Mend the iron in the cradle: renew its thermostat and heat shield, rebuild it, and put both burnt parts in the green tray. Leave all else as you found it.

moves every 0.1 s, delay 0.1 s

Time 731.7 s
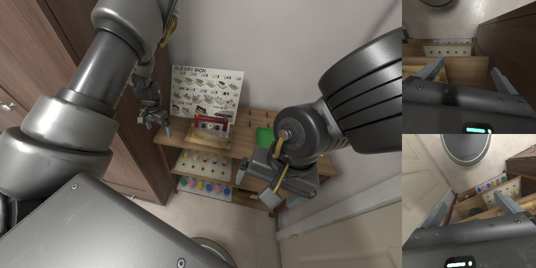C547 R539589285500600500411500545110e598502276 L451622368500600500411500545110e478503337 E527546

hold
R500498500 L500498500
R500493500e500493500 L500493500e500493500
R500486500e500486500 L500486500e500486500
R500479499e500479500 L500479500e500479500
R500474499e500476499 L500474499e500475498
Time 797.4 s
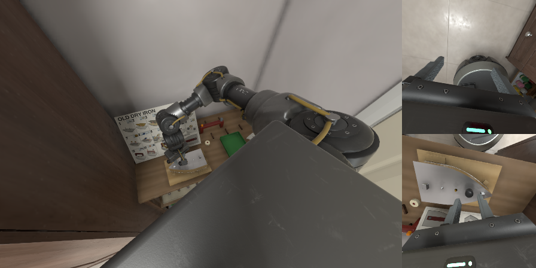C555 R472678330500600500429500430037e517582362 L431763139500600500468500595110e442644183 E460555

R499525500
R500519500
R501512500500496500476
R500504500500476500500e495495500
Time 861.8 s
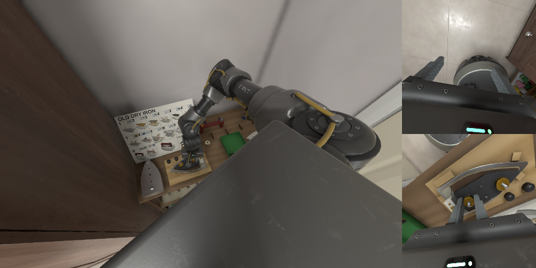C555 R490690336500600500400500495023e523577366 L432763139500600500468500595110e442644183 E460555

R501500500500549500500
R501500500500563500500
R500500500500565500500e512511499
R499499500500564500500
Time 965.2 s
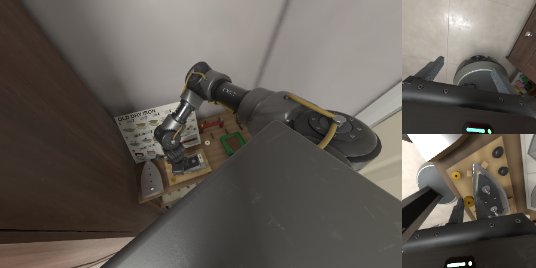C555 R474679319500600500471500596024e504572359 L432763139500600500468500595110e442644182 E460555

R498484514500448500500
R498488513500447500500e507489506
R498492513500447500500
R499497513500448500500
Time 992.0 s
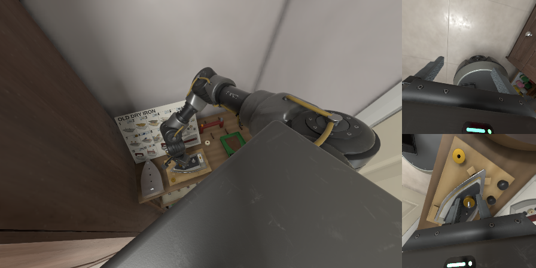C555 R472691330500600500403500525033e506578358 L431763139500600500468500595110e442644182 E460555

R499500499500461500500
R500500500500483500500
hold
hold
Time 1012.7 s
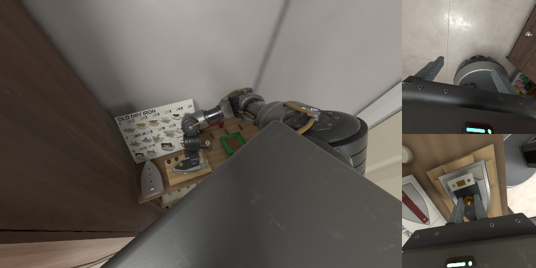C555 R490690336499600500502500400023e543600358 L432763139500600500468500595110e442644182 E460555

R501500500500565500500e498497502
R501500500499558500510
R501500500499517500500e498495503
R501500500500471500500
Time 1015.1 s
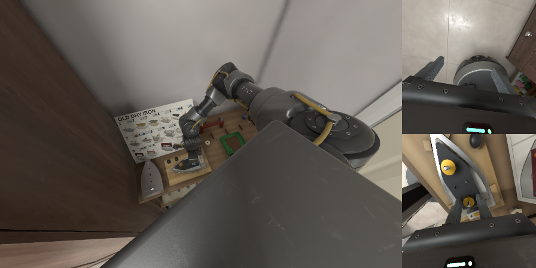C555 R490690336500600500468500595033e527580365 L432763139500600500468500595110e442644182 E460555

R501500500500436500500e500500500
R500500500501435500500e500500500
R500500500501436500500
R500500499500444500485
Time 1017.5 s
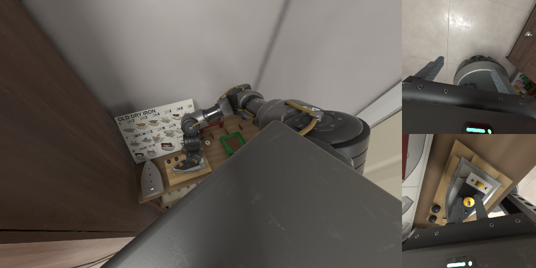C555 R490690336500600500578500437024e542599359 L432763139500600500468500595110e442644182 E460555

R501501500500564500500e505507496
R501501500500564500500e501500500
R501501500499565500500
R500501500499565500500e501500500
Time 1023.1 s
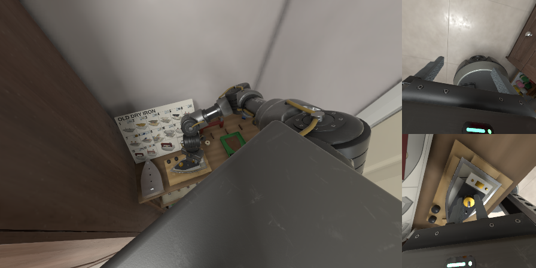C555 R490691336500600500578500437024e541598359 L432763139500600500468500595110e442644182 E460555

R500500500500564500500
R500500500500564501500e506507496
R500500500500565501500e502499500
R500500500499565500500
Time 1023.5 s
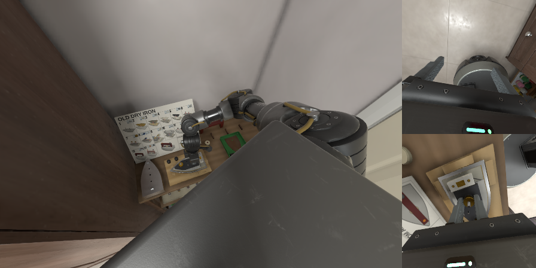C555 R490691336500600500502500400024e543601358 L432763139500600500468500595110e442644182 E460555

R500500500499564500500
R500500500499556500510e504507497
R500500500500516501500e498494504
R500500500500471500500e493485509
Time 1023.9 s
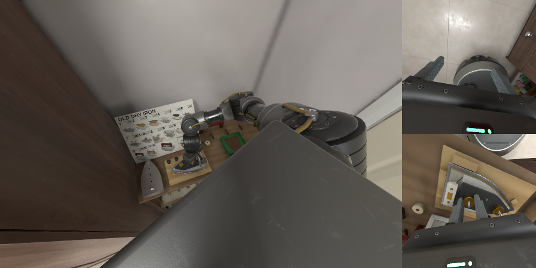C555 R490691336500600500430500428024e543602357 L432763139500600500468500595110e442644182 E460555

R500500500500443500500
R500500500500436500500
R500500500500435500500e494488507
R501500500500435500500
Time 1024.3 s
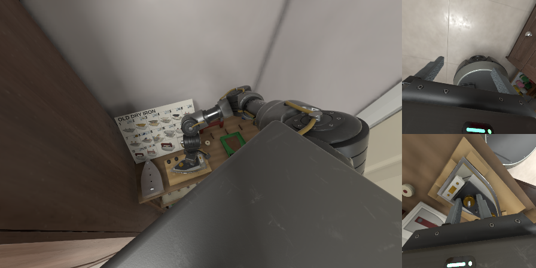C555 R490691336500600500496500400034e541597360 L432763139500600500468500595110e442644182 E460555

R500500500500436500500
R500500500500436500500
R500499500501436500500
R500499500501435500500
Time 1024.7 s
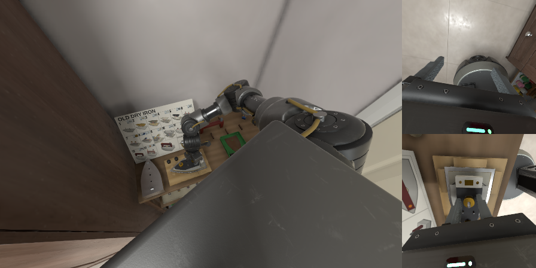C555 R490691336500600500574500433034e538593362 L432763139500600500468500595110e442644182 E460555

R500500499500436500500
R500500499500436500500
R500500500500436500500
R500500500501436500500
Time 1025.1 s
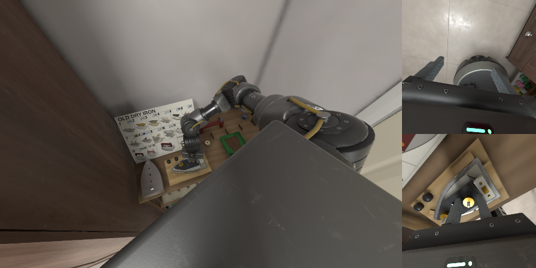C555 R490691336499600500599501514034e535589363 L432763139500600500468500595110e442644182 E460555

R500500500500436500500e489487504
R500500500500436500500
R499499500500436500500
R500500500500435500500
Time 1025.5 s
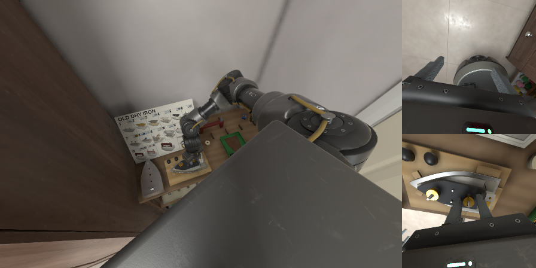C555 R490691336500600500553500585034e531584365 L432763139500600500468500595110e442644182 E460555

R500500500500436500500e488487502
R501500501501435500500
R500499500501436500500e495494501
R500499500500436500500e501499501
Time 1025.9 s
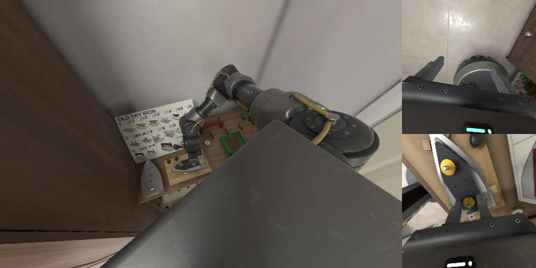C555 R490691336500600501469499595034e527581365 L432763139500600500468500595110e442644182 E460555

R500500499500435500500e502502500
R501500500500436500500e500500500
R501500500500436500500
R500500500500440500500
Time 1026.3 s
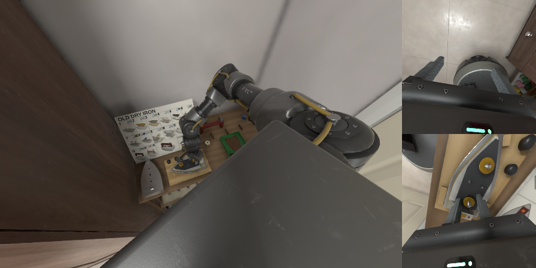C555 R490691336499600500407499537034e527580365 L431763139500600500468500595110e442644182 E460555

R499500500500460500500
hold
R501500500500497500500
hold
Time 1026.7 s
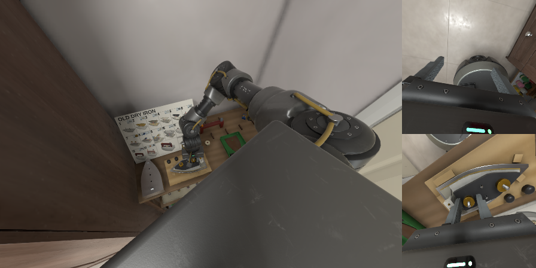C555 R490691336499600500400499491034e525578366 L432763139500600500468500595110e442644182 E460555

hold
R500500500500524500485
R499500500500549499500
R500500500500563499500
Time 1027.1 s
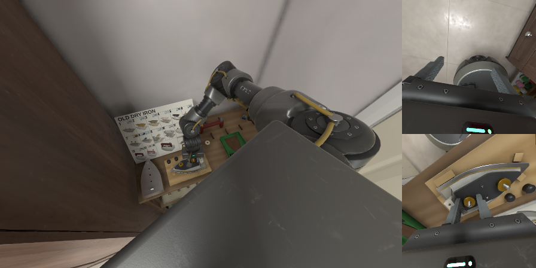C555 R490691336499600500401499510034e527580365 L432763139500600500468500595110e442644182 E460555

R500500501500564500500
R500500501500564501500
R500500501500564500500e511510498
R500500501500564500494
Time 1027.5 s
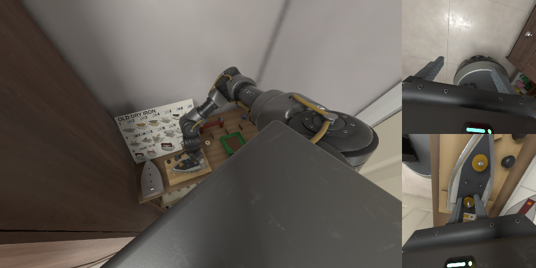C555 R490691336500600500444500583024e531585364 L432763139500600500468500595110e442644182 E460555

R500500501500564500500
R500500501500564500500
R500500501500564500500
R500500500500565500500e508510497
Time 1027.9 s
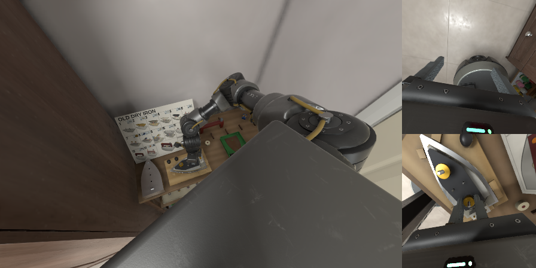C555 R490691336500600500527500596024e536590363 L432763139500600500468500595110e442644182 E460555

R500500500500565500500
R500500501500565500500
R500500501500565500500
R500500501500564500500
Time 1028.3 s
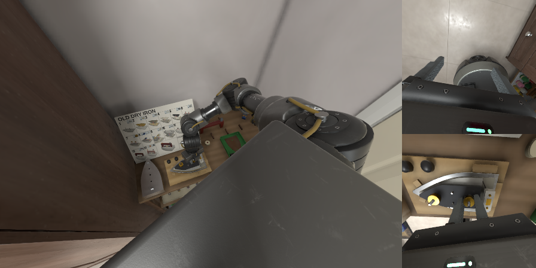C555 R490691336500600500592500540024e539594361 L432763139500600500468500595110e442644182 E460555

R500500501500564500500e506509496
R500500501500564500500
R500500501500565500500
R500500501500565500500
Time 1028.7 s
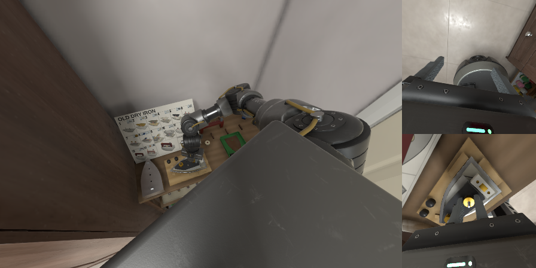C555 R490691336500600500590500456024e541598359 L432763139500600500468500595110e442644182 E460555

R500500500500564500500
R500500500500565500500e504506496
R500500500500565500500e501499500
R500500500500565500500
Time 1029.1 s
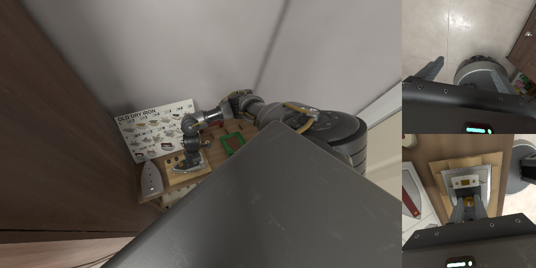C555 R490691336500600500523500403024e543601358 L432763139500600500468500595110e442644182 E460555

R500500500500564500500e500499501
R500500500500564500500e500499501
R500500500500556500510
R500500500500515500500
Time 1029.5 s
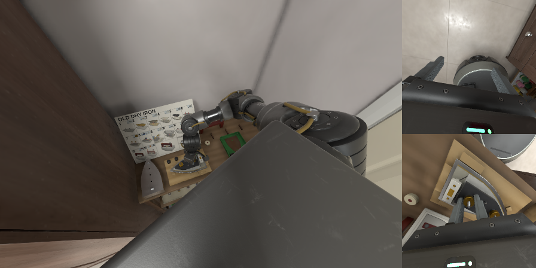C555 R490691336500600500441500420024e543601358 L432763139500600500468500595110e442644182 E460555

R500500500500471500500
R500500500500443500500
R500500500500436500500e494489507
R500500500500435500500
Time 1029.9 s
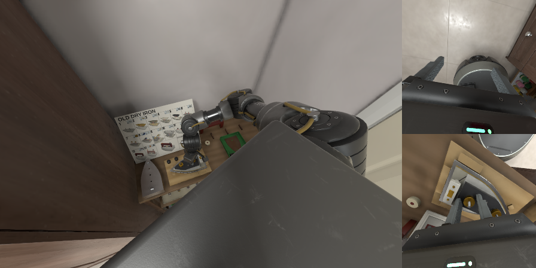C555 R490691336500600500474500403034e542599359 L432763139500600500468500595110e442644182 E460555

R500500500500435500500
R500500500500436500500e494488506
R501500500500436500500
R500499500500436500500
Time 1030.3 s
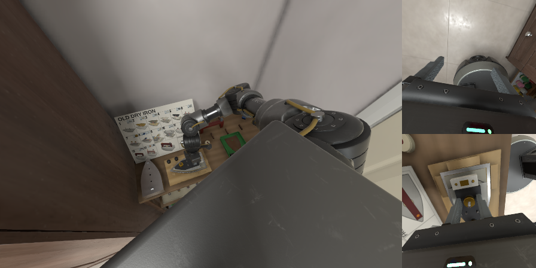C555 R490691336500600500557500418034e539594361 L432763139500600500468500595110e442644182 E460555

R500500499500435500500
R500500500500436500500e491488505
R500500500500435500500
R500499500500436500500
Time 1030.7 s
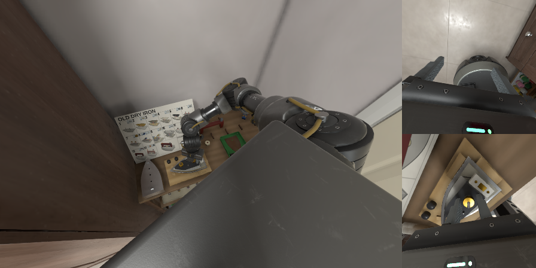C555 R490691336500600500600500492034e536590363 L431763139500600500468500595110e442644182 E460555

R500500500500436500500
R500500500500436500500e489487504
R500500500500435500500
R500499500500436500500
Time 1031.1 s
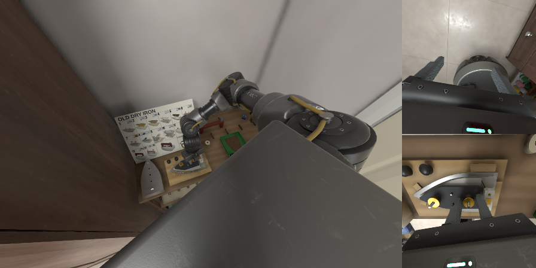C555 R490691336500600500570500571034e531585364 L431763139500600500468500595110e442644182 E460555

R500500500500436500500
R500500500500436500500e488487502
R500500500500435500500e492492501
R500499500500435500500
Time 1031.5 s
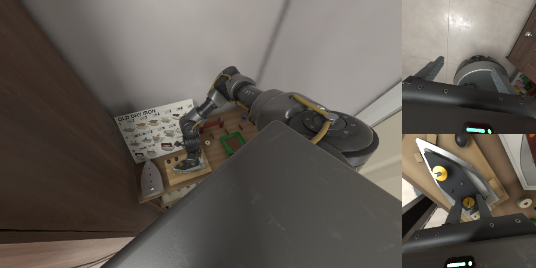C555 R490691336500600500490500600034e527581365 L432763139500600500468500595110e442644182 E460555

R500500500500436500500e500498501
R500499500500435500500e500499500
R501500499500436500500
R500500500500436500500
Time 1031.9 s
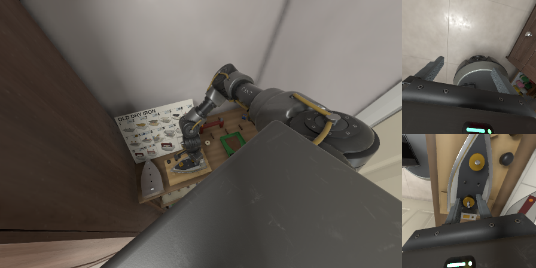C555 R490691336500600500417500556034e527581365 L432763139500600500468500595110e442644182 E460555

R500500500500444500485
R500500500500483500500
R500500500500529500500
R501500500500558500500e511510500
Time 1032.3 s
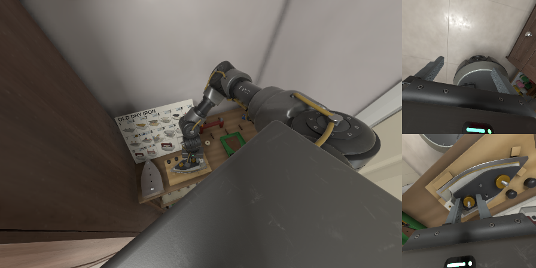C555 R490691336500600500401500511024e526579365 L432764139500600500468500595110e442644182 E460555

R500500500500565500500
R500500500500564500500
R500500500500565500494
R500500500500565501500
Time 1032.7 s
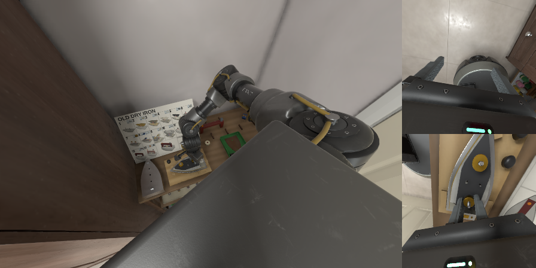C555 R490691336500600500443500582023e530584364 L432763139500600500468500595110e442644182 E460555

R500500500500565501500
R500500500500564501500e510510497
R501500500500564500500
R500500500500564500500
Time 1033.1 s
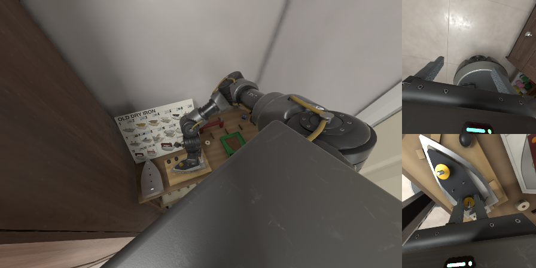C555 R490691336500600500528500596023e534588363 L432763139500600500468500595110e442644182 E460555

R500500500500564500500
R500500500500565500500
R500500500500565500500e508510496
R500500500500565500500
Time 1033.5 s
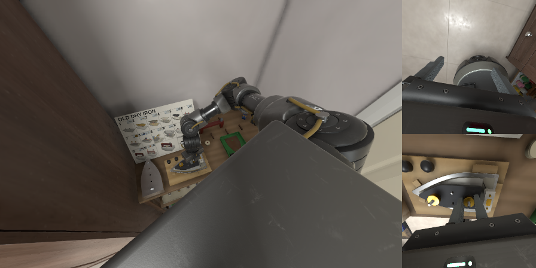C555 R490691336500600500591500540023e538593362 L432763139500600500468500595110e442644182 E460555

R500500500500564501500
R500500500500564501500
R500500500500564501500e507509496
R500500500500565500500
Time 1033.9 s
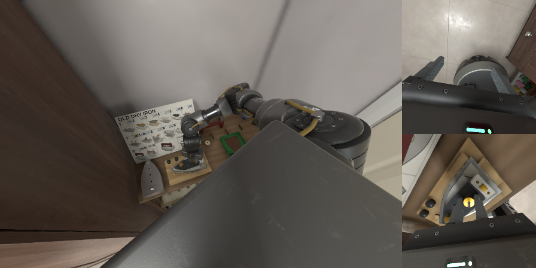C555 R490691336500600500590500456023e541598360 L432763139500600500468500595110e442644182 E460555

R500500500500562500500
R500500500500500500500 L500500500
hold
hold
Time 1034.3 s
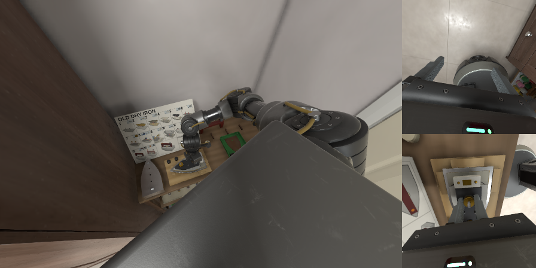C555 R490691336500600500566500425023e541599359 L431763139500600500468500595110e442644182 E460555

hold
hold
R500500500500503500490
R500500500500523500500
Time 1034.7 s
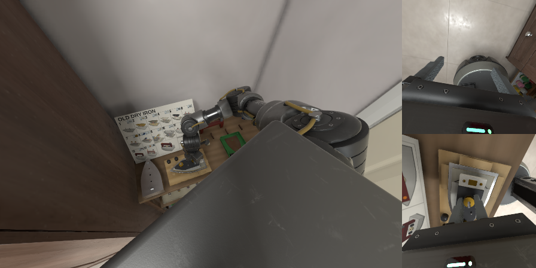C555 R490691336500600500570500428023e541599359 L432763139500600500468500595110e442644182 E460555

R500500500500541500500
R500500500500536500500
hold
hold
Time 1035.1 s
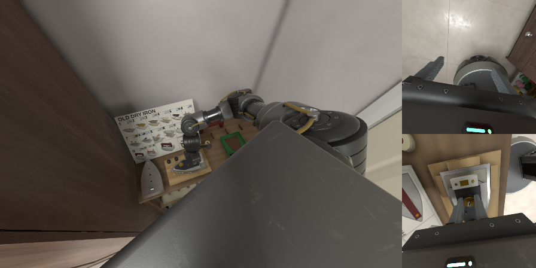C555 R490691336500600500537500407023e542601358 L431763139500600500468500595110e442644182 E460555

hold
hold
hold
R500500500500502500512
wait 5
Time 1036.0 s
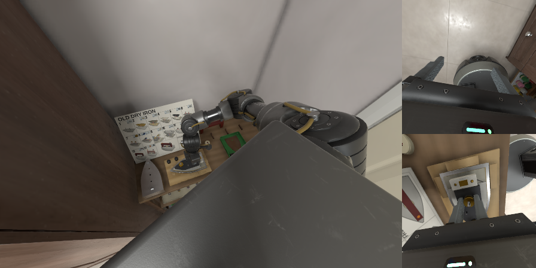C555 R490691336500600500536500407033e542601358 L432763139500600500468500595110e442644182 E460555

hold
hold
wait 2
R500493500e499493504
R500485500e497485509
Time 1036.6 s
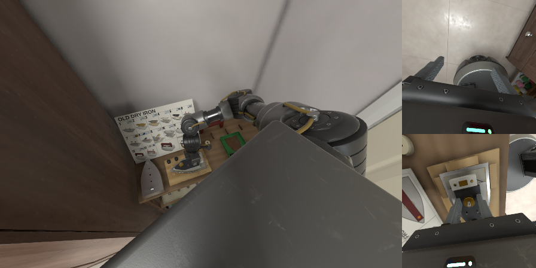C555 R490691336500600500535500406035e542600358 L432763139500600500468500595110e442644182 E460555

R500477500e495479512
R500472500500500500525e493473514
R499463500e489462518
R499455499500501500500e485451520
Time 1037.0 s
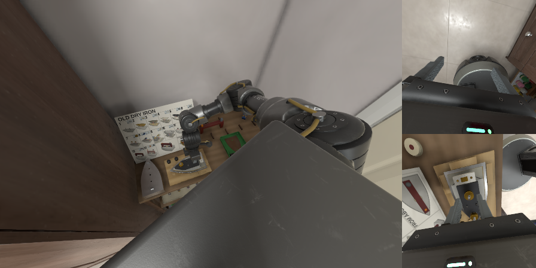C555 R490680336500600500535501406042e539590364 L431763139500600500468500595110e442644182 E460555

R499447498500503500500e482442519
R498443496499505499500e479435516
R497445494499506499500e479437511
R497452493499508499500e481442506
